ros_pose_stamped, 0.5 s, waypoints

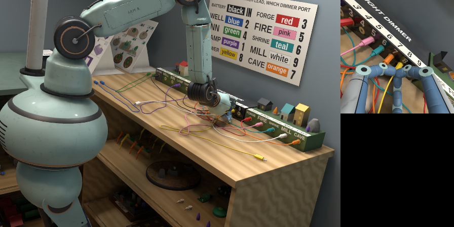R 615 -64 34, 85 26 -46, 32 -94 7, 1, tips 0 -11 133, 2 2 131, -10 6 133. Base. Camera -437 -1158 539, 54 77 -34, 84 -54 11
pose: {position: {x: 0.6147, y: -0.0641, z: 0.0337}, orientation: {x: -0.840, y: -0.157, z: -0.516, w: 0.057}}
gripper: {position: 0.0014}
thumb: {thumb_x: 0.0000, thumb_y: -0.0111, thumb_z: 0.1330}
index: {index_x: 0.0024, index_y: 0.0018, index_z: 0.1313}
middle: {middle_x: -0.0101, middle_y: 0.0063, middle_z: 0.1331}
base: {forward: 0.0000, left: 0.0000, turn_left: 0.000}

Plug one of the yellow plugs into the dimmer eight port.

pose: {position: {x: 0.6154, y: -0.0631, z: 0.0327}, orientation: {x: -0.839, y: -0.158, z: -0.517, w: 0.057}}
gripper: {position: 0.0271}
thumb: {thumb_x: 0.0000, thumb_y: -0.0210, thumb_z: 0.1331}
index: {index_x: 0.0186, index_y: 0.0108, index_z: 0.1326}
middle: {middle_x: -0.0182, middle_y: 0.0104, middle_z: 0.1327}
base: {forward: -0.0007, left: 0.0001, turn_left: 0.000}
